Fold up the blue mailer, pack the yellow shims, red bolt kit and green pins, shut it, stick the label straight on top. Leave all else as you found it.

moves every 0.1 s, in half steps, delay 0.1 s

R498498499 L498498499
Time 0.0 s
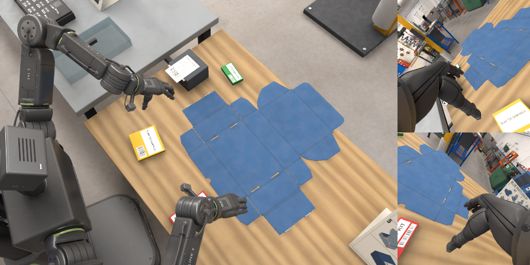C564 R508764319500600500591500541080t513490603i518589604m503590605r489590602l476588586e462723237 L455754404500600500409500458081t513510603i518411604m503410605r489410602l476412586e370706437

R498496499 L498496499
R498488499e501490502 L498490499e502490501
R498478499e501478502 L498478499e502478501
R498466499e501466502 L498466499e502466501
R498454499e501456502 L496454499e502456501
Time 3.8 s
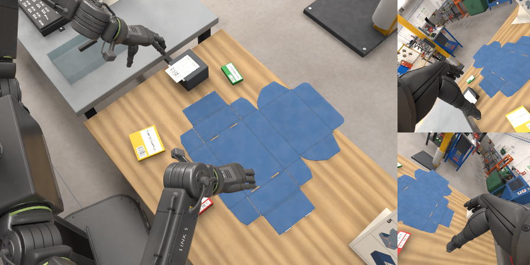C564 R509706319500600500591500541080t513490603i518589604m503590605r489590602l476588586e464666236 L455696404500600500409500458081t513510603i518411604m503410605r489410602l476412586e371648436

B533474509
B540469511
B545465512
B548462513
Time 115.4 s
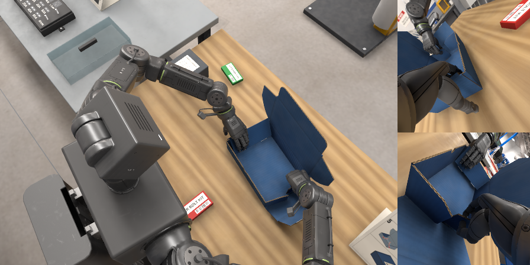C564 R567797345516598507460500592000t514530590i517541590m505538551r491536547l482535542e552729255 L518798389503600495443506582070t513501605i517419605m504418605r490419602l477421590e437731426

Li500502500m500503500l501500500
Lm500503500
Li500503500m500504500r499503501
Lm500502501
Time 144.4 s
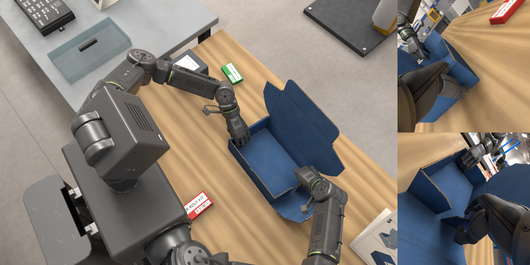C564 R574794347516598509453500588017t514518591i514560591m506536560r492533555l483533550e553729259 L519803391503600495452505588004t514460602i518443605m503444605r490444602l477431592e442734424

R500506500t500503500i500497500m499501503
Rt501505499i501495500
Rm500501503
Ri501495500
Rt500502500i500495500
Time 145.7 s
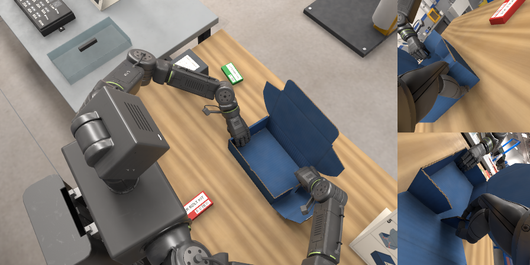C564 R574794347516598509453500588000t515528590i516545592m506536559r492533555l483533550e553729259 L519803391503600495452505588004t514460602i518443605m503444605r490444602l477431592e442734424

Rt501504498i501496497m500500502
Rt502512493i503489492m499500500r500500498l500500498
Rt503519487i504483485m500500498
Rt503520486i505482484m500500498r500500497
Rt503521486i505481484m500500498l500500498
Rm500500497r500500498
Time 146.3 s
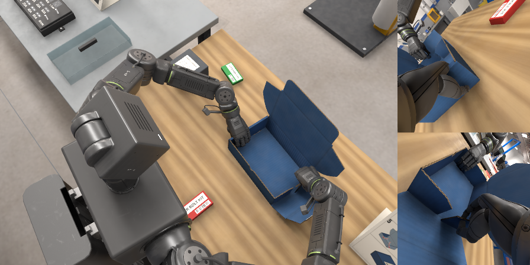C564 R574794347516598509453500588000t515530590i516543591m506537558r492533553l482533548e553729259 L519803391503600495452505588004t514460602i518443605m503444605r490444602l477431592e442734424

Rr500500498l501500498
Rm500500498r500500498l501501498
Rm500500498r500500498
hold
R499506502m500501498r499500498l500500498
R495508504
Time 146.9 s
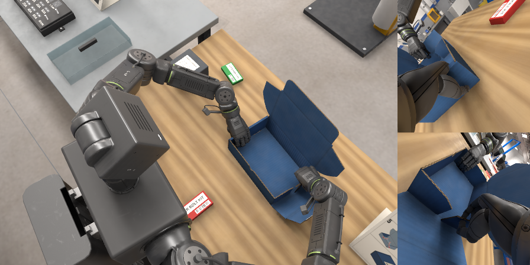C564 R574794347516598509452500588000t515531590i516543591m505537554r492533550l483534545e553729259 L519803391503600495452505588004t514460602i518443605m503444605r490444602l477431592e442734424

R490512505
R490514505
R491514504r500501499l500501499
R492514502
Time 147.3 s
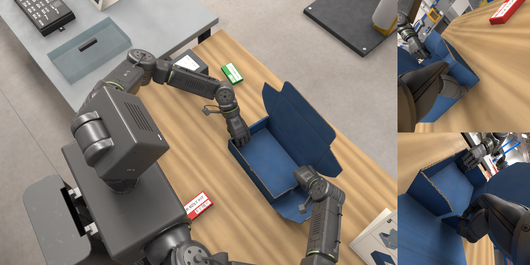C564 R572795348516598509453500588000t515531590i516542591m505538553r492533548l482534544e552729260 L519803391503600495452505588004t514460602i518443605m503444605r490444602l477431592e442734424

Re502498501
R496510500
Rr500501500
hold
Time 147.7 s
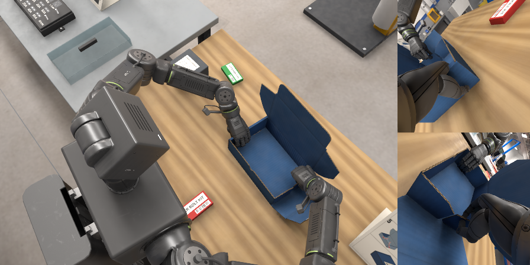C564 R571795348516598509453500588000t515531590i516542591m505538553r492534548l482535543e553729260 L519803391503600495452505588004t514460602i518443605m503444605r490444602l477431592e442734424

hold
R500510500
R500512500
R501514498r500501499
R501516498
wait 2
L496528500
R501518498 L496532500
L495534501
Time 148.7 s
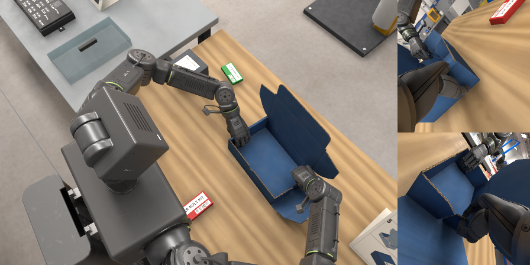C564 R571796348516598509453499588000t515531590i516542591m505538553r492535547l482535543e553729260 L519803391503600495452505588004t514460602i518443605m503444605r490444602l477431592e442734423

L495538501
hold
hold
hold
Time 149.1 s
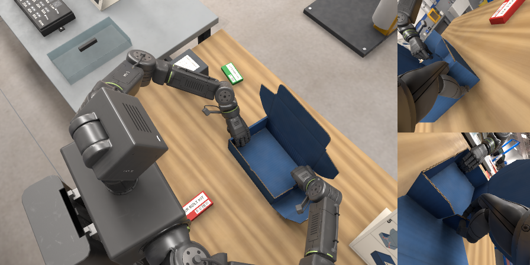C564 R571796348516598509453499588000t515531590i516542591m505538553r492535547l482535543e553729260 L519803391503600495452506588004t514460602i518443605m503444605r490444602l477431592e442734423

L497528501
L497518501
L500510500
R501518498 L501502498
L503498499503500507500
L503498499506500509500
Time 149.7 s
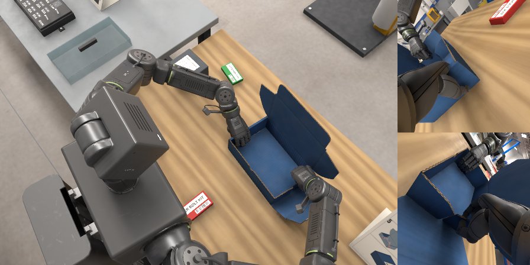C564 R571796348516598509453500588000t515530589i516542591m505538553r492535547l482535543e553729260 L519803391502600496452505588004t514460603i518443605m503444605r490444602l477431592e442734424

R500516496 L504498498510500511500
L502500497510500511500
L502506497509500508500
L501514498
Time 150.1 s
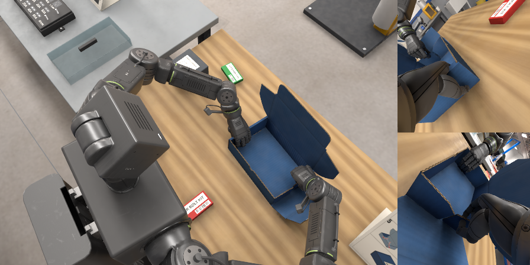C564 R571796348516598509453500588000t515530589i516542590m505538553r492535547l482535543e553729260 L519802391498600500452499588004t514460603i518443605m503443605r490444602l477431592e444733424

L501522498
L500526500
L498526499
Lt501482491r500502499
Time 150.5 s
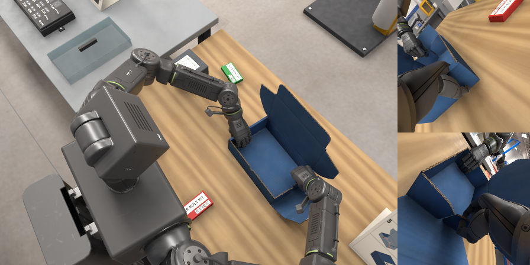C564 R571796348516598509453500588000t515530589i516542590m505538553r492535547l482535543e553729260 L520803391497600502452497588004t515461603i518444604m503444604r490445602l477431592e445733423

R501518498
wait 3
L499528502
L499530502
L499534502
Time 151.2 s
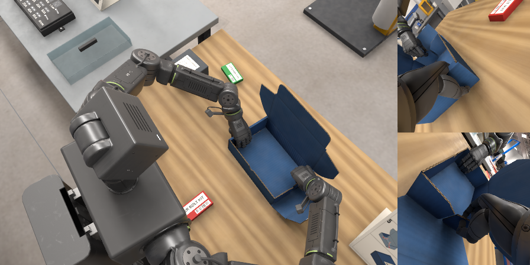C564 R571796348516598509453500588000t515530589i516542590m505538553r492535547l482535543e553729260 L520803391497600502452496588004t515461603i518444604m503445604r490446601l477431592e445733423

L497536501
hold
L497534501
hold
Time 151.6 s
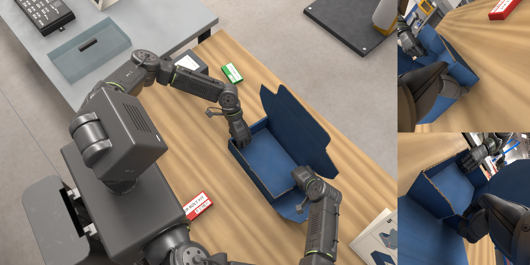C564 R571796348516598509453499588000t515530589i516542591m505538553r492535547l482535543e553729260 L520804391497600503452496588004t515462603i518445604m503445604r490446601l476431592e445733423

hold
hold
hold
hold
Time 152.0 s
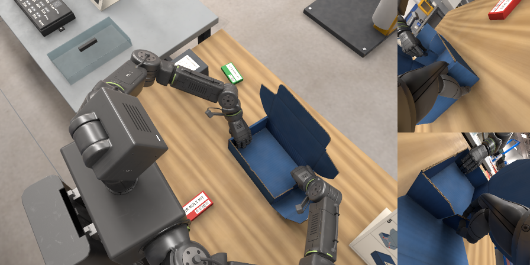C564 R571796348516598509453499588000t515530589i516542591m505538553r492535547l482535543e553729260 L520804390497600503452496588004t515462603i518445604m503446604r490446601l476431592e446734423

L496534502
L496536502
L496538502
R500520500 L496540502
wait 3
R501518498t501511494i502489493 L497528501t500490495i500504499m500501499
R501516498t501500500i500499500 L498518499t500499500i500500501m500500501
R501514498t500499500i500501500 L501508498499500502500t500501500i500499500m500499500r500499500l500499500
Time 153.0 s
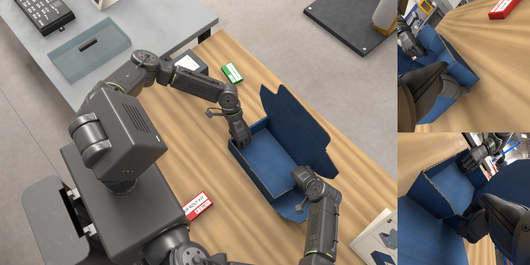C564 R571796348516598509453500588000t514530589i516542591m505538553r492535547l482535543e553729260 L520804390497600503452496588005t515463603i518445604m503446604r490446601l476431592e446734423

R502504501t501498500i500502500 L501500498500500500500t500501500i500498500m500498500r500498500l500498500
R501482498t500498500i499503500 L502494497t500501500i500497500m500497500r500497500l500497500
R499460497t500498500i499503500 L503492495t500502499i500497500m500496500r500496500l501499500
R497434493502500504500t499492501i498511501m500499504r500500502l500500502 L501490494t498514500i500491501m500491501r500491501l500492499
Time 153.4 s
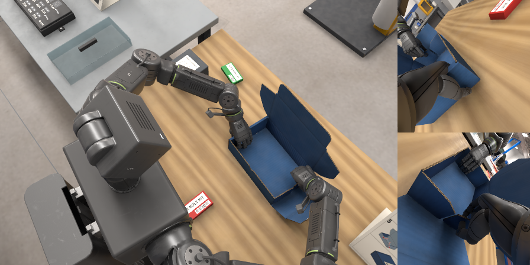C564 R571796348516598508453500588001t514528589i516544591m506538552r492535547l482535543e553729260 L521804390497600503452496588011t515466604i518443604m503443604r490444601l476429592e445733423

R493418484505502510500t499488502i498516501m500499506r500499503l500499502 L500484493t498520500i500491501r500491501l500493498
R489408468511504521500m500499507r500498506l500498505 L497450493495496497500t498518500m500495500r500495501l500495499e491476515
R489402453515506530500t500495500i499508500m500500505r500499505l500499503 L496412495490492494500t499508500i500499500m500500501l501500500
R487400445518506536500t500500499m500500504 L495382497487488490500i500502500m500502500r500501500l501503501
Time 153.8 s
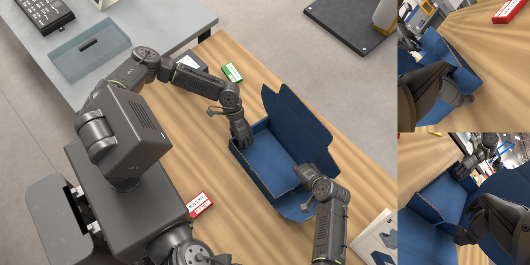C564 R570782345509599512454493589019t513516591i514559592m506536559r492534551l482533546e554724254 L521798389498600502451497587037t513484604i518434605m503436605r490436602l476422590e445732424

R487404445517506538500r500500502l500500501e491472438 L496374495486486489500i500503500l501504501
R489432460513504529500t500501500r500500502l500500501 L514402492488476493500i500503500l500504501
R494464480m500500501 L538438488493466496500l500504500
Rl501500502 L553468486497460501500l500504500
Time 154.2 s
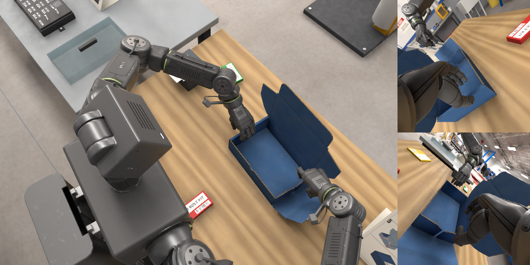C564 R568767337491597521460478589019t513517590i514561591m506536562r492534554l482533548e552720243 L522779388504600495442506581034t513484604i518437605m503437605r490437602l477427592e439724429

Rr500500501 L561482484499456502500l500504500
Rl500500501 L556496480502456504500l500504500
Rl500500501 L551506477504456505500l500505500
L546514474506456506500
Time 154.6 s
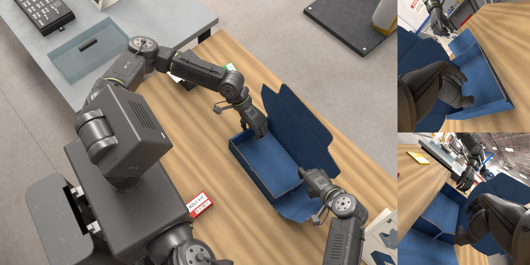C564 R568767337489597521461476589018t513517590i514561591m505536562r492534555l482533549e552719242 L532777386503600496423505564034t513484604i518438605m503437605r490437602l477432592e444724428

L543516475506458506500
L531512484505470503500
R498500499 L515506490
hold
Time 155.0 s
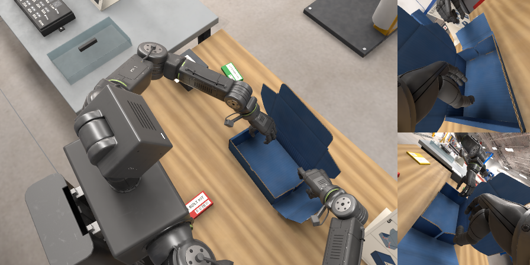C564 R568767337489597521461476589018t513517590i514561591m505536562r492534556l482533550e552719242 L539779382500600499411500546034t513484604i518438605m503437605r490437602l477435592e451727425

hold
hold
hold
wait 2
R497498498 L496500500
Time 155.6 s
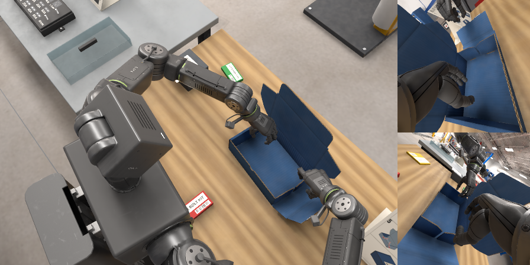C564 R568767337489597521461476589018t513517590i514561591m505536562r492534556l482533550e552719242 L540779382500600500411500545034t513484604i518438605m503437605r490437602l477435592e452728424

hold
hold
hold
hold
L497544501
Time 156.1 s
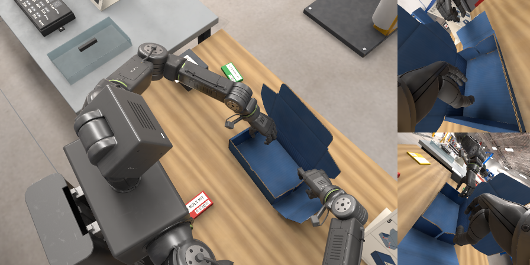C564 R568766337489597521461476589018t513517590i514561591m505536562r492534556l482533550e552719242 L539779382500600500411500545034t513484604i518438605m503437605r490437602l477435592e451728424

L499588502
L497622501502500501500e509542473
L497626501
L498602499
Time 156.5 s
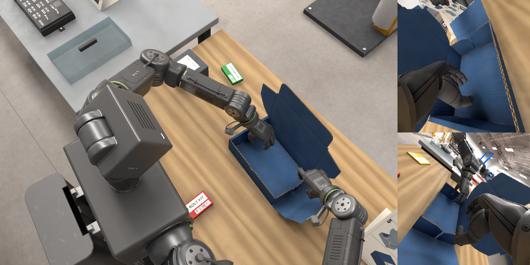C564 R568766337489597521461476589018t513517590i514561591m505536562r492534556l482533550e552719242 L539794382499600500411500545034t513484604i518438605m503438605r490437602l477435592e452732422

L498568499
L497536498
hold
hold
